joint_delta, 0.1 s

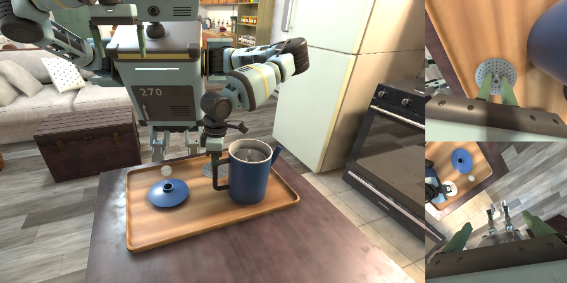R joints 146 18 -73 96 -56 111 -91, 362 -43 1247, 0 0 -100, 0 -100 0, 110. L joints 134 45 -119 111 -83 71 -34, 469 228 918, 1 0 -100, 100 -9 1, 19. Torso joints 423. Base. Camera 1040 225 1358, -85 -1 -52, -1 100 0

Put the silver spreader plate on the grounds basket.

L502500502500503503499482 B500500500
